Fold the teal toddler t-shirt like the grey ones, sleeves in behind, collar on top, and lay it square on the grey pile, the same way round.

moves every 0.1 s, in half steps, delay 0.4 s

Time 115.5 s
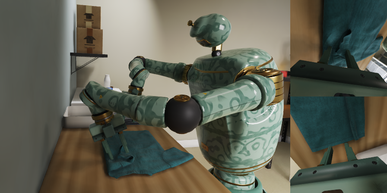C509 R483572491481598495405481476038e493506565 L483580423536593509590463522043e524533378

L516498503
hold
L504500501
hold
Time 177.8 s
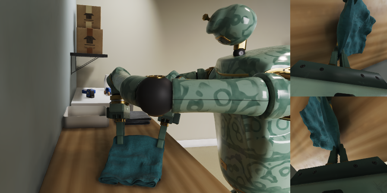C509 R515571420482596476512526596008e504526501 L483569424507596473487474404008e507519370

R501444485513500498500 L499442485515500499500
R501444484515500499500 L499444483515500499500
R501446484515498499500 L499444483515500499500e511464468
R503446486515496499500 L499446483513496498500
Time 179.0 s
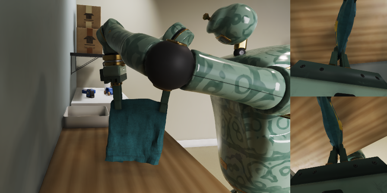C509 R514538412486599505504496600008e510491479 L482536413511599504495505400008e513502351

R500474506500486500500 L501472490500486500500
R501478504500488500500 L501476490500488500500
R503482503500490500500 L503482492500490500500
R501488503 L501488496
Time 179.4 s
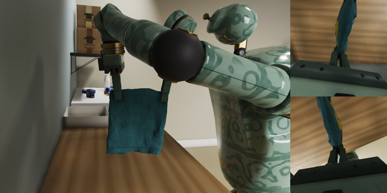C509 R514530412485599507492492599008e512485479 L481529410510599509506508401008e515497348

hold
hold
L500500500
hold
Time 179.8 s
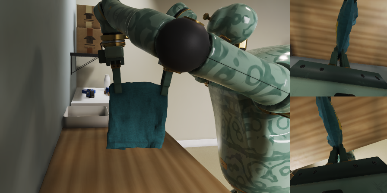C509 R514526413484599506485492598008e513483481 L482524408510599510514508401008e516494346

hold
hold
hold
hold
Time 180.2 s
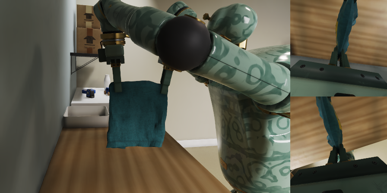C509 R513526413484599506485492599008e513483481 L482524408510599510514508401008e516494347

hold
hold
hold
hold
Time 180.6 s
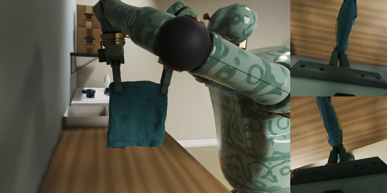C509 R513526413484599506485492599008e513483481 L482524408510599510514508401008e516494346

hold
hold
hold
hold
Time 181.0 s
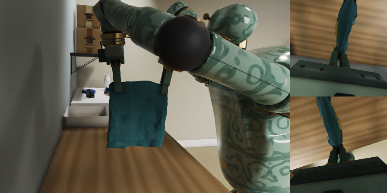C509 R513526413484599506485492599008e513483481 L482524408510599510514508401008e516494346

hold
hold
hold
hold
hold
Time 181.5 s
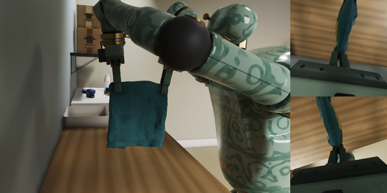C509 R513526413484599506485492599008e513483481 L482524408510599510514508401008e516494346

hold
R501498504502494501500 L498498499500494500500
R497498509502490501500 L496498499502490501500
R492498512500488500500 L494498500501488503500
R491498514501488498500e494506517 L494498500499486502500
R488498517503484499500e494506517 L492498499500484500500
R487498519502482501500 L492496499502482501500
R485496520502480501500 L490496499502480501500
R484498522502478501500 L492498499502478501500
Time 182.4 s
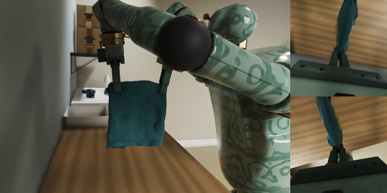C509 R512526415484599505478492597008e513483483 L480524408508599511521509403008e516494346

R479498525502476501500 L488498498501476503500
R477498526502474501500 L490496499501474503500
R477496526502472501500 L490496499500472500500
R474496527501470503500 L490496499500470500500
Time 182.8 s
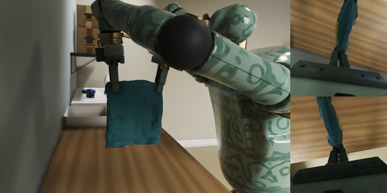C509 R509525419483599504466490593008e512483488 L479524408507599513533510406008e517493346

R472496528501470503500 L489498501501470503500
R470496528502470501500 L491496501501468503500
R470496528502468501500 L491496501501468503500
R467496529501468503500 L491496501502468501500
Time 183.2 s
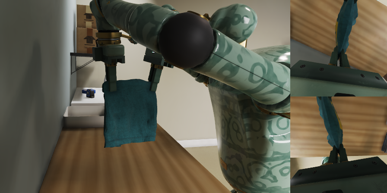C509 R504525424482598502449489585008e512483495 L476524408504599514550510414008e517492346

R465496528503468503500 L492498504502466501500
R464496526503468503500 L492496504501466503500
R464496526501468503500 L492496504499468502500
R464496526501468503500 L494496504499468502500
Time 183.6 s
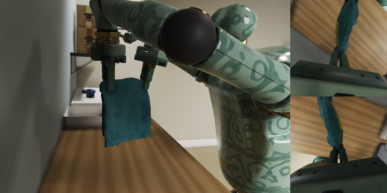C509 R497525430481598498431488571008e512483503 L474523408499599516568512428008e518491345

R464498526502468501500 L496496507501468503500
R465496522502468501500 L496496507501468503500
R466496520501470503500 L497496508501468503500
R466496520501470503500 L497498509499470502500
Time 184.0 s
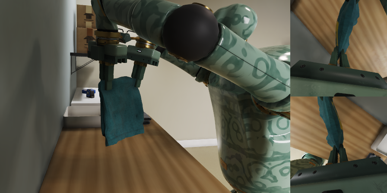C509 R489524436480598495417486553008e513484509 L472523409495599516583513446008e519488345

R466498518501472503500 L497498508499472502500
R468496515499474502500 L497496508499474502500
R470496513499474502500 L499496508499476502500
R475496513501476503500 L499496510500476500500
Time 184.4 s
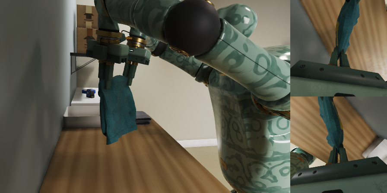C509 R482524441481598492407485533008e514484513 L471522410489598515593515466008e519486346

R475498511501478503500 L499496510502478501500
R478498510499482502500 L497498508501480503500
R480498508499484502500 L500498506499482502500
R482496509499486502500 L500498506499484502500
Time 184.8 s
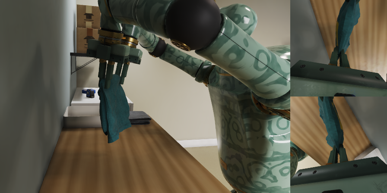C509 R475524444482598488402484515008e514485515 L470522412486598512597516483008e520484348

R485496506501486503500 L500498506500488500500
R491498503501490503500 L501498504500490500500
R495498503500494500500
hold
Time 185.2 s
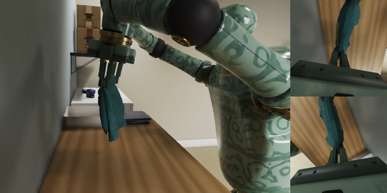C509 R470524446483597486402483502008e514486516 L470522414484598511599517497008e520482350

hold
hold
hold
hold
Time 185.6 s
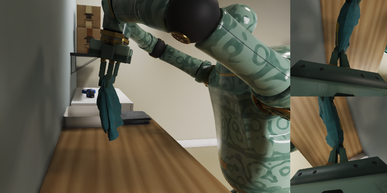C509 R468523447483597485402482496008e514486516 L470522415483598510599517503008e520481350

R503498499
hold
hold
hold
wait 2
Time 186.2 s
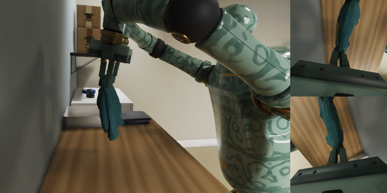C509 R468523447483597485402482496008e514486516 L470522415483598510599517502008e520481350

B499497501
B498491502
B497485503
B496479504
B494473505
B493468507
B492463508
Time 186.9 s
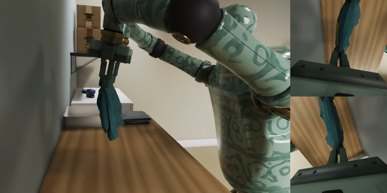C509 R469523448483597485402482496008e514486518 L470522416483598510599517503008e521481353

B491458509
B490453509
L501498503 B490449510
B489445511
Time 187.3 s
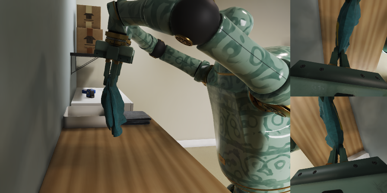C509 R471523458483597485402482494008e515486529 L473522425483598510598517504008e525481364

B488442512
B487440512
B487438513
B487436513
